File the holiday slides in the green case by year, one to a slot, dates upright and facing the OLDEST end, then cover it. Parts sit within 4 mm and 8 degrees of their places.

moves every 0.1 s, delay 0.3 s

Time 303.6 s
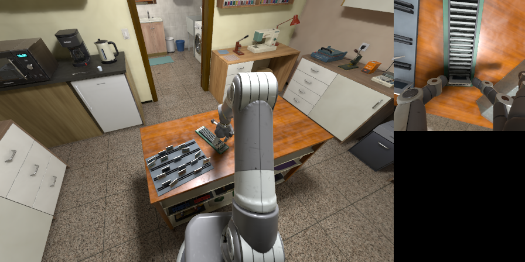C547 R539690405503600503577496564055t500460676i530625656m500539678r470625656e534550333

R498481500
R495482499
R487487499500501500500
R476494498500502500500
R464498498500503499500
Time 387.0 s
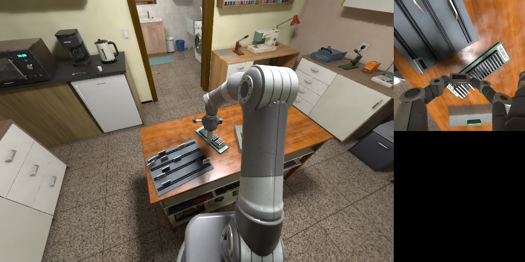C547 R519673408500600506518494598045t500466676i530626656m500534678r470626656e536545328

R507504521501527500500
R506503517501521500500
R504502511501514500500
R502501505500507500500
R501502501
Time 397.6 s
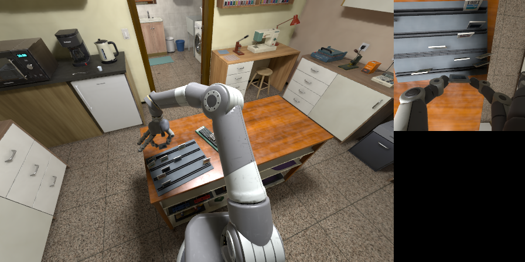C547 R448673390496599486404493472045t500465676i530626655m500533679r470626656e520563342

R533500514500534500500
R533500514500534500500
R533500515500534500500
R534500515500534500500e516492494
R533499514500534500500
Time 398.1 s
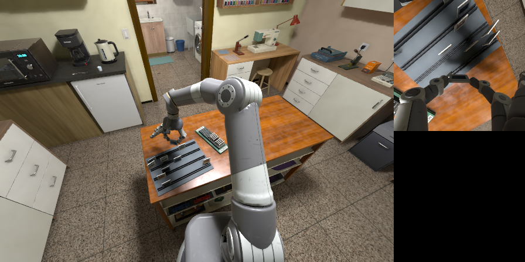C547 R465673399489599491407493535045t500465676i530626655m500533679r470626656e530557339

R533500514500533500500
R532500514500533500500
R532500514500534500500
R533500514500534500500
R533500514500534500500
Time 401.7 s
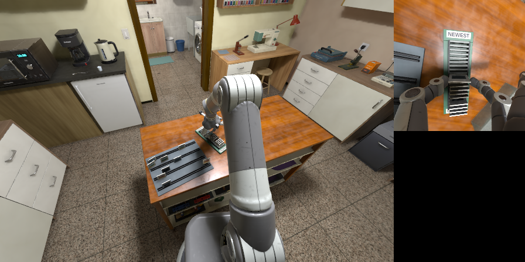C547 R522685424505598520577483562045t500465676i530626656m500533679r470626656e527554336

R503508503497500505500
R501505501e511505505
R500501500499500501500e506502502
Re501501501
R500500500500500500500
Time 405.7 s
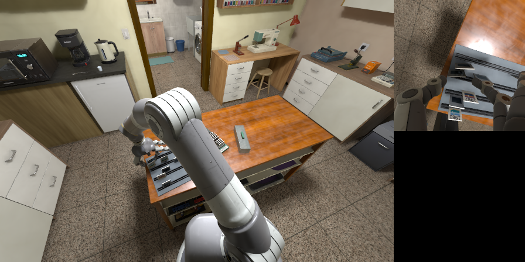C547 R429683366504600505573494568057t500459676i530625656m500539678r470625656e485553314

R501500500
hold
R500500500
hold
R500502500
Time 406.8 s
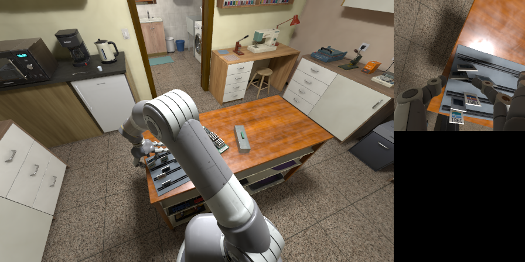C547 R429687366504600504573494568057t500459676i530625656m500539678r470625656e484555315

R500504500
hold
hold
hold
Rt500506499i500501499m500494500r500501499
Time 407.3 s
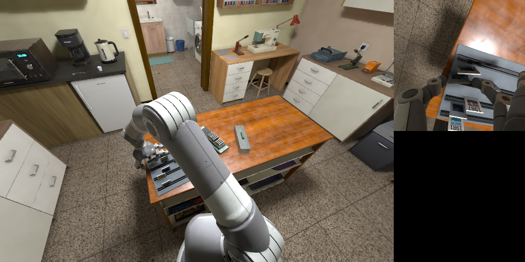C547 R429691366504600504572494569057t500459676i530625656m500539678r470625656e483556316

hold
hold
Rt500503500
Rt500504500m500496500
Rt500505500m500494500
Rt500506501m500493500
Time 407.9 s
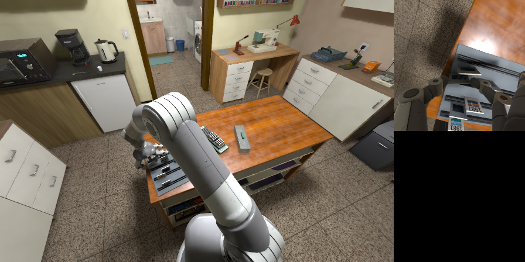C547 R429691366504600504572494569048t500464676i530626656m500535678r470626656e483556316

Rt500507500m500491499
Rm500490498
Rt500507498m500489497
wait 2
R500496500
R500490500
R500479500
R500470500
R501466501
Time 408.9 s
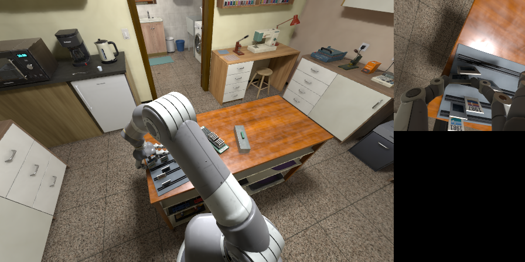C547 R429690366504600504572494569045t500465677i530626656m500534679r470626656e484555315

R504469503
R511479508
R519489513
R529496521500501500500
R536499527
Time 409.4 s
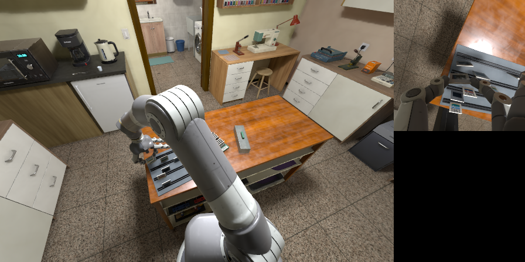C547 R430674367504600504572494569045t500465677i530626656m500534679r470626656e489548311

R541500530500501500500e520499514
R542500531e521499515
R543500532500501499500
R543499532
R543500532500501500500
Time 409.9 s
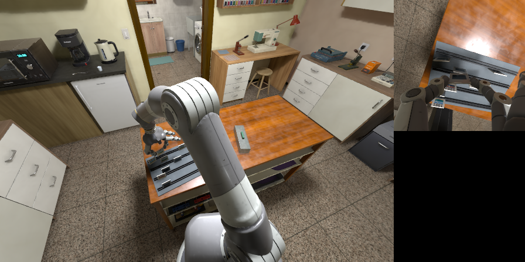C547 R449672380504600504573494568045t500465677i530626656m500534679r470626656e499546317

R544500532500502500500
R544500531
R542500531
R542499531501501500500
R544500532
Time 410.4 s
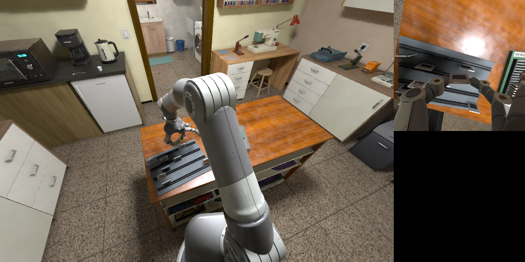C547 R473673399505600504575494566045t500465677i530626656m500534679r470626656e508548325

R544501532500501500500
R543501532500501500500
R542503531
R540504529501501500500
R535504526
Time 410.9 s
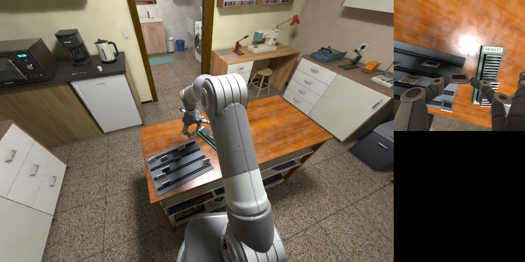C547 R497673417505600504576494565045t500465677i530626656m500534679r470626656e518553334

R528504520
R518502513
R509501507
R503502502
R501503501
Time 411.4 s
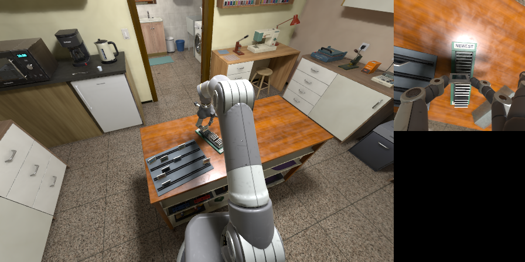C547 R515675430504600504576494564045t500465677i530626656m500534679r470626656e525561341

R500502500
hold
hold
hold
hold
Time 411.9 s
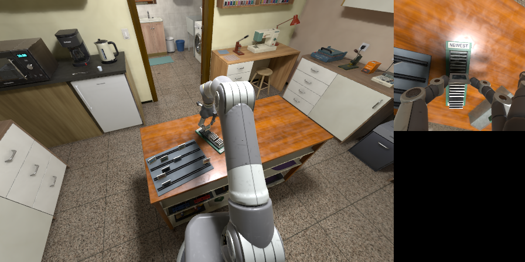C547 R517676432505600504576494564045t500465677i530626656m500534679r470626656e526561342

R499503499501501498500
R499507498502501496500
R498512498503500495500
R497515497504500495500
R498514498503500496500
R499511499
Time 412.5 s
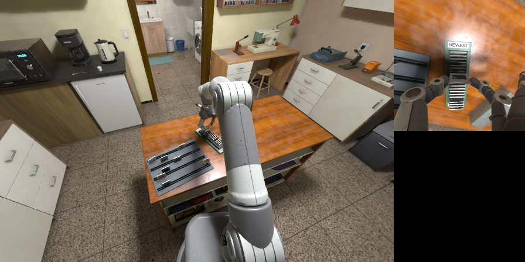C547 R517678431509599506577489563045t500465677i530626655m500534679r470626656e523561341

R501508500e503503503
R501506500
R499504499
R497504498
R499505499499500502500
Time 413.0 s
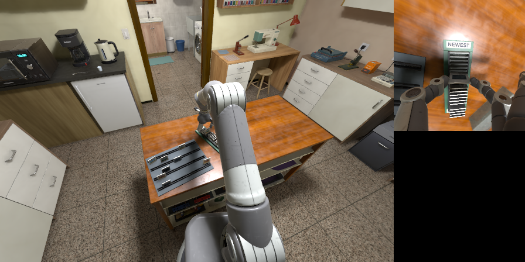C547 R516684431513599510576484563045t500465677i530626655m500534679r470626656e521563342

R502506500498500503500
R503508502496500505500
R503509503495500506500
R502508502496500505500
R501505501
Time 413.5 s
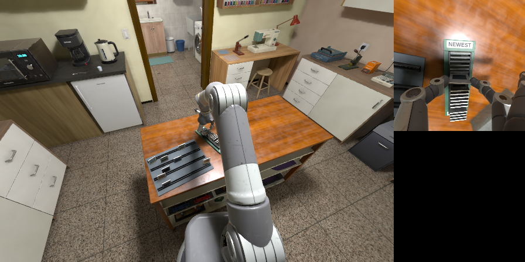C547 R516687431510599508576488564045t500466676i530626656m500534679r470626656e523566344

R500502500
hold
R501501500
hold
Rt500500499m500499500
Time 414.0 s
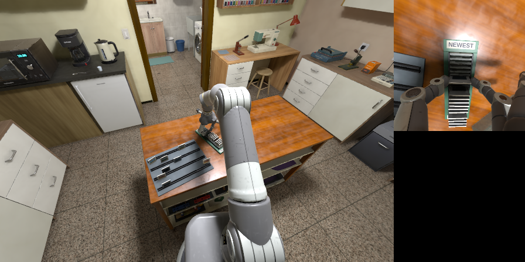C547 R517690431504600503577495564045t500466676i530626655m500534679r470626656e526569347

Rt500500499
R500499500t500499500m500501500
R500497500t500499500m500502500
R500494500t500497500m500503500
R500487500t500496500m500504500
R500481500t500495500i500499501r500499501
R497480498
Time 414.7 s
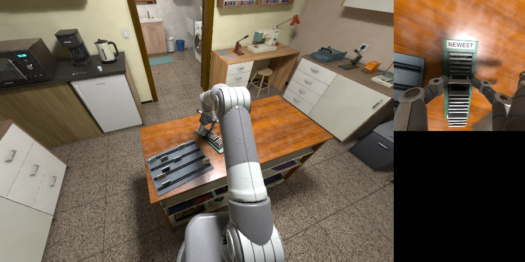C547 R517690431504600503577495564049t500464676i530626656m500536679r470626656e526568346

R493484494
R484490488500501500500m500500499
R475495481500502500500
R466498475500502500500
R461500471500502500500
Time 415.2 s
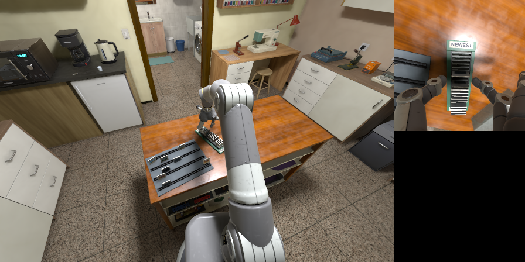C547 R515681430504600503577495564057t500459676i530625656m500540679r470625656e525562342

R459500469500503500500
R458500468499503500500
R458500468499503500500
R458500468500503500500
R458500467500502500500
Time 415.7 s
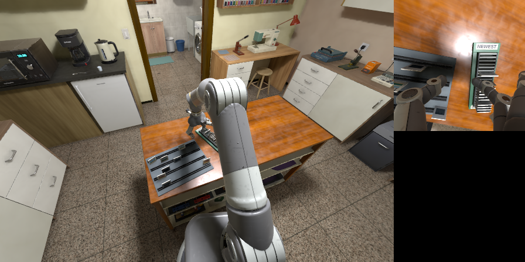C547 R495680414504600503580494560057t500459676i530625656m500539678r470625656e514554333

R458500468500502500500
R458501468500503500500
R458502468500503500500e483498487
R459503469500502500500
R461505471499502500500
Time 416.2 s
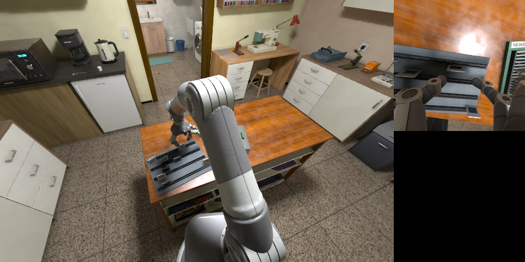C547 R471680396505600503583494555057t500459676i530625656m500539678r470625656e502550324

R465505474499502500500
R473505479500502500500
R483503487
R492502493
R497502498
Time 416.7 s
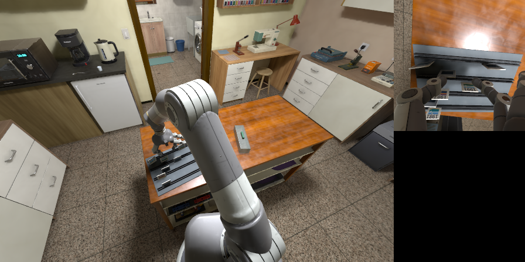C547 R450682380506600503586494551057t500459676i530625656m500539678r470625656e493550318

R499502500
R500501500
hold
hold
hold
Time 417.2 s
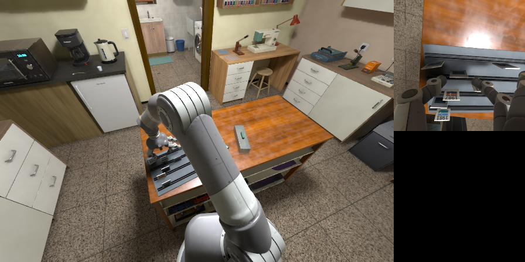C547 R446684377505600503586494551057t500459676i530625656m500539678r470625656e492551317

R500502500
R501505500
R501510500
R501512500
R500512500
R500510500
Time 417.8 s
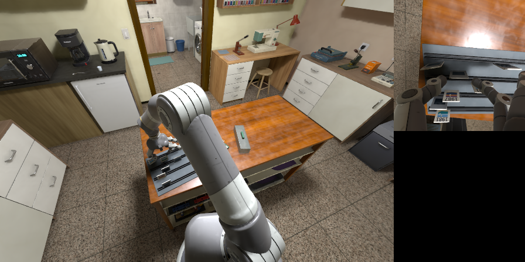C547 R447686377505600503586494551057t500459676i530625656m500539678r470625656e491552318

R500506500
R500504500
hold
hold
hold
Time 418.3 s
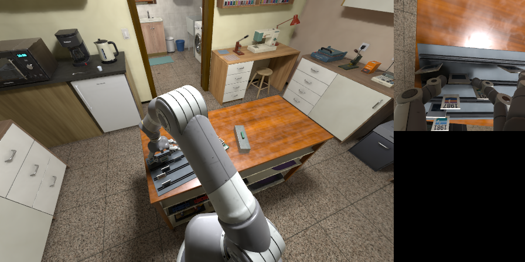C547 R447691377505600503586494551057t500459676i530625656m500539678r470625656e490554320

Rt500506500i500501499m500493500r500501499
hold
Rt500506500
hold
Rt500504499m500497500
Rt500506499m500495500
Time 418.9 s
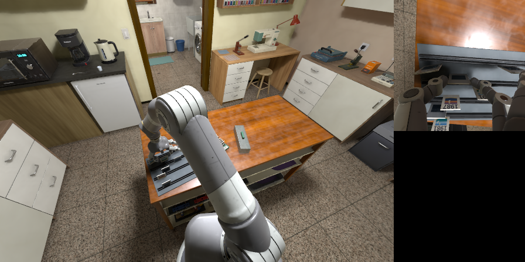C547 R447691377505600503586494551048t500463676i530626656m500534678r470626656e489554320

Rt500507499m500493500
Rt500507499m500492500
Rm500490499
Rm500488497
hold
hold
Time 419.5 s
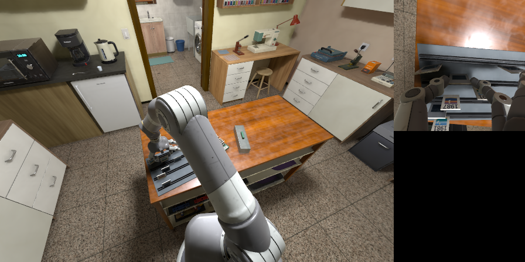C547 R447691377505600503586494551046t500466676i530626656m500535679r470626656e489554320

R500496500
R500491500
R501481500
R501472500
R501467500
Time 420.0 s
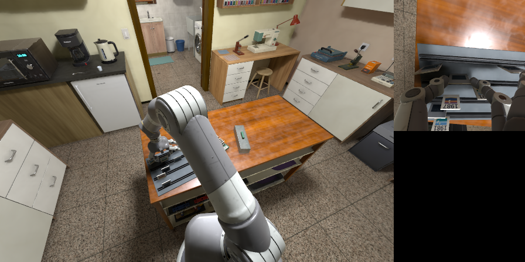C547 R447690377505600503586494551045t500465676i530626656m500534679r470626656e490553319

R503468501
R510477504500499500500
R519488508
R530495512499499500500
R538499516499498500500
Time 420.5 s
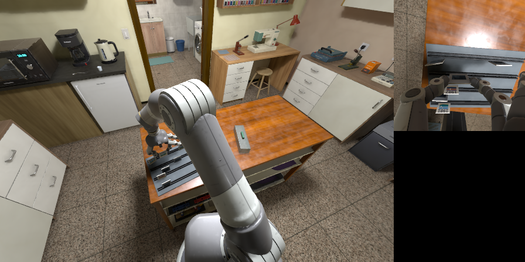C547 R448674378505600504586494551045t500465676i530626656m500534679r470626656e496546314

R544500518500497500500
R547500520
R548500520500498500500
R548500520500497500500
R548500519500498499500
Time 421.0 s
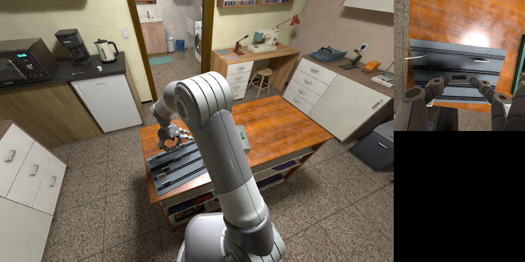C547 R467672386505600503584494554045t500465676i530626656m500534679r470626656e505543316

R548500519500498499500e523500510
R548500520500498500500e524501511
R549500520500498500500
R547501519500497500500
R547502520
